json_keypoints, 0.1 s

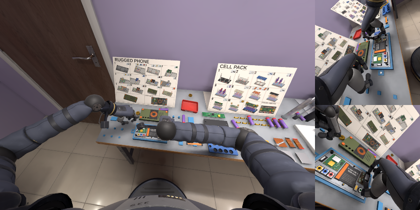R 423 -27 820, 0 0 -100, 99 -12 0, 20, tips 16 22 107, 17 71 108, 6 45 63, -10 43 56, -22 42 51. L 453 154 843, 0 -1 -100, -40 92 0, 4, tips 18 -33 106, 18 -61 108, 6 -43 74, -10 -40 66, -21 -39 60. Base. Head 0 50. Camera 127 0 1379, 65 0 -76, 0 -100 0
{"right": {"points": [422.8, -27.2, 940.4, 402.7, -24.3, 820.4, 442.5, -28.9, 820.3], "thumb": [16.3, 22.5, 106.9], "index": [17.1, 70.5, 108.1], "middle": [6.4, 44.6, 62.7], "ring": [-10.1, 43.0, 56.1], "little": [-22.1, 42.0, 51.0]}, "left": {"points": [453.0, 154.6, 963.0, 448.0, 165.0, 842.9, 457.5, 143.0, 843.0], "thumb": [17.8, -33.4, 106.2], "index": [17.9, -61.3, 108.0], "middle": [5.9, -43.3, 73.8], "ring": [-10.0, -40.1, 65.9], "little": [-21.1, -39.0, 59.7]}, "base": [0.0, 0.0, 0.000], "head": [0.001, 0.868]}

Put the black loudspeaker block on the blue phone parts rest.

{"right": {"points": [420.9, -31.1, 942.7, 408.4, -29.1, 822.8, 433.0, -32.0, 822.7], "thumb": [16.5, 29.5, 104.7], "index": [17.5, 63.6, 105.3], "middle": [6.4, 44.6, 62.6], "ring": [-10.2, 43.1, 55.9], "little": [-21.6, 42.1, 51.4]}, "left": {"points": [453.0, 154.6, 962.7, 448.1, 164.9, 842.7, 457.5, 143.2, 842.8], "thumb": [17.8, -33.5, 106.2], "index": [17.9, -60.7, 107.9], "middle": [5.8, -43.7, 73.6], "ring": [-10.1, -40.7, 65.5], "little": [-20.8, -39.5, 59.6]}, "head": [0.001, 0.866]}
